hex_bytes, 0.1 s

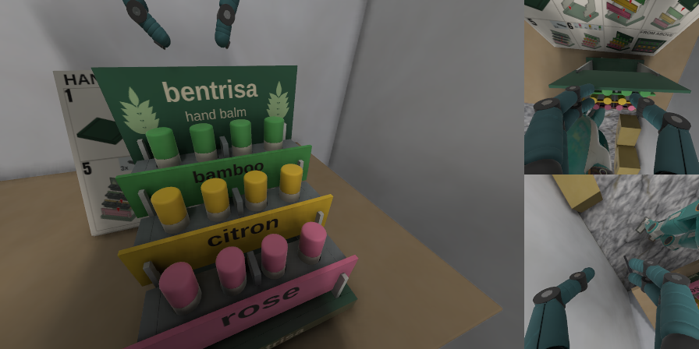R 400 -50 -250, 0 100 0, -99 0 15, 48, tips 0 -33 145, 12 32 146, -12 32 147. L -80 -28 253, 2 100 -4, 94 0 34, 49, tips 0 34 146, 12 -32 147, -12 -32 147. Base. Head 44 33. Camera 292, 0 55 84, 100 0 0

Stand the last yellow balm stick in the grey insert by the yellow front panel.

8008008008008008009EB80080080080080080080080080080B77475F8008008009DE800800800800800800800800800800800800800800
